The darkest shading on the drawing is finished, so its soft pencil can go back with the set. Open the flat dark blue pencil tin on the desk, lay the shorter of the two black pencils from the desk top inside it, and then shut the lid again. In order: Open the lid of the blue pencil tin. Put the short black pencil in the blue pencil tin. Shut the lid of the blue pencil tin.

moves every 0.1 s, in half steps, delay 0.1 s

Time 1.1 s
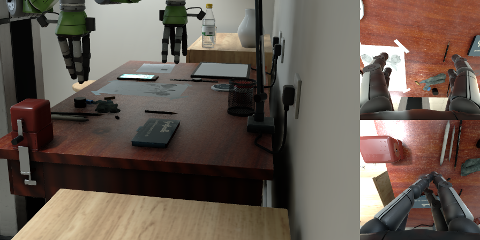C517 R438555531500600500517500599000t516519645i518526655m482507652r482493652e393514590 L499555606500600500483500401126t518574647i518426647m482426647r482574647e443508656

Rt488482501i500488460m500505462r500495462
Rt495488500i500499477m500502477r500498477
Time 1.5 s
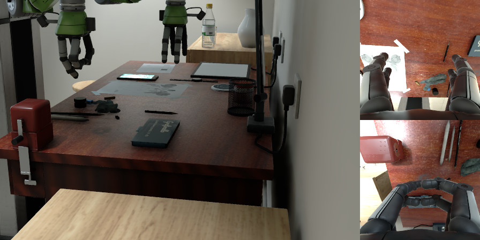C517 R438555531500600500517500599000t501500646i518511613m482509611r482491611e393514590 L499555606500600500483500401126t518574647i518426647m482426647r482574647e443508656

Rt499500500i500500496
hold
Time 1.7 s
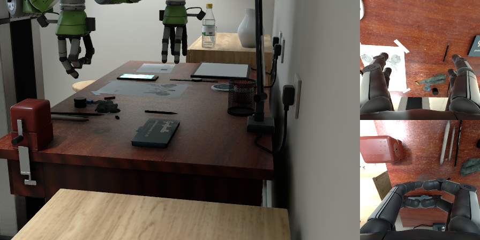C517 R438555531500600500517500599000t500498646i518512610m482510609r482490609e393514590 L499555606500600500483500401126t518574647i518426647m482426647r482574647e443508656

hold
Rt500501501
Ri500499499
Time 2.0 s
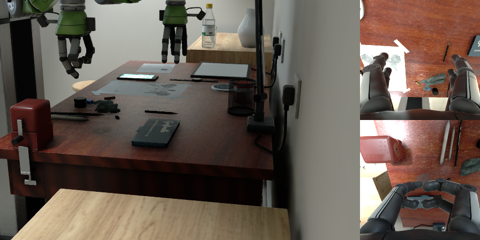C517 R438555531500600500517500599000t500499646i518512609m482511608r482489608e393514590 L499555606500600500483500401126t518574647i518426647m482426647r482574647e443508656

hold
hold
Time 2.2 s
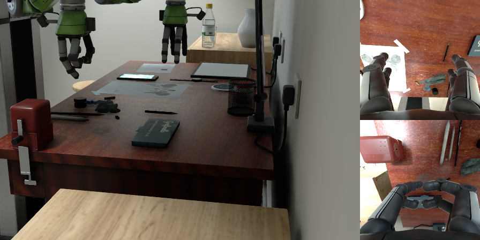C517 R438555531500600500517500599000t500500647i518511608m482512608r482488608e393514590 L499555606500600500483500401126t518574647i518426647m482426647r482574647e443508656

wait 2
R502500502500500498500 L498500498t500499500i500501500m500501500r500499500
R518498501498504492500 L489498487t500494500i500506500m500506500r500494500
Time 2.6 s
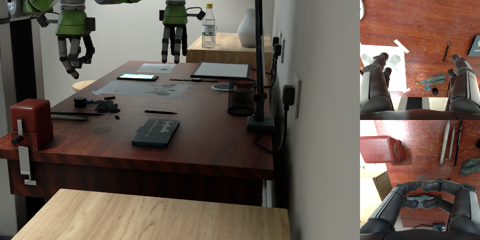C517 R439555531500600500517500599000t500500647i518511608m482512608r482488608e393514590 L499555605500600500483500401126t518574647i518426647m482426647r482574647e443508655

R538498502497510484500 L480496471500502500500t500488500i500512500m500512500r500488500
R558498502497514478500 L471492454500504500500t500489500i500511500m500511500r500489500
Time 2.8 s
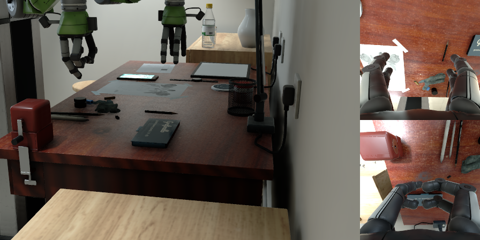C517 R443555531505600499520500598000t500500647i518511608m482512608r482488608e393516589 L497555602500600500482500402118t518567647i518433647m482433647r482567647e442508654

R570498502498518472500 L467490446498506500500t500491500i500511500m500511500r500489500
R576496501498518468500 L467488448t500494500i500511500m500511500r500489500
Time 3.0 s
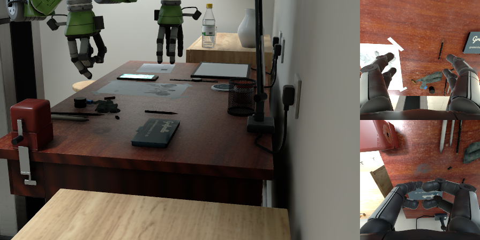C517 R450555531514599497526499596000t500500647i518511608m482512608r482488608e394518588 L494554597500600500480500402104t518560647i518440647m482440647r482560647e442507651

R576494501498518468500 L471486458500504500500t500495500i500511500m500511500r500489500
R568492502498516470500 L480484467t500495500i500511500m500511500r500489500
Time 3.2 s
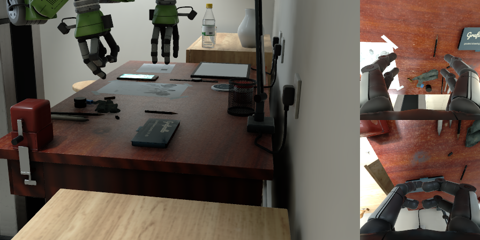C517 R459554531525597495532496595000t500500647i518511608m482512608r482488608e394520587 L490553592499600501479501402093t518557647i518447647m482447647r482553647e442506649

R556492503500514474500 L487486479498502498500t500493499i500511496m500511496r500489496
R540494504501510480500 L493492490t500492500i500511492m500511492r500489492
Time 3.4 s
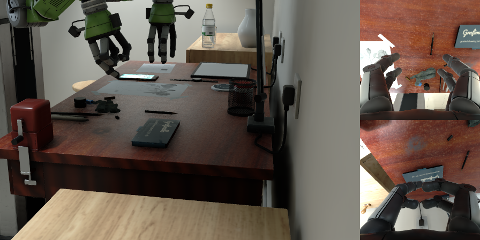C517 R466554531533594494537493593000t500500647i518511608m482512608r482488608e395521587 L489552589500600501478501402082t518553647i518454646m482454646r482546646e442505647

R524496503499506486500 L498494498t500491500i500512486m500512486r500488486
R510498503 Lt500491497i500512488m500512488r500488488
